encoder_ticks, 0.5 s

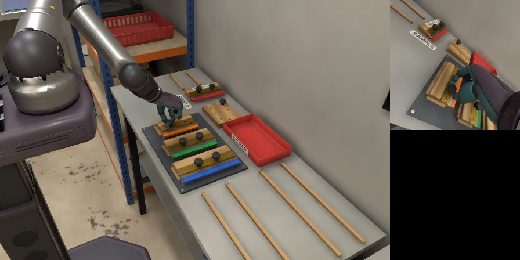R joints -73 77 -49 132 160 44 -97, 408 103 905, 0 0 -100, 100 0 0, 6, tips 4 31 125, 24 59 126, 7 45 70, -10 41 62, -21 41 56. Torso joints 838. Base. Camera 76 -731 1552, 36 71 -61, 89 -46 0
1222,2926,1492,3548,3870,2544,948,6,4,31,125,24,59,126,7,45,70,-10,41,62,-21,41,56,838,0,0,2048

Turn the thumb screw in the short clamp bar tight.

1221,2927,1492,3548,3871,2543,948,0,17,34,123,16,56,124,7,45,69,-10,41,62,-21,41,55,838,0,0,2048
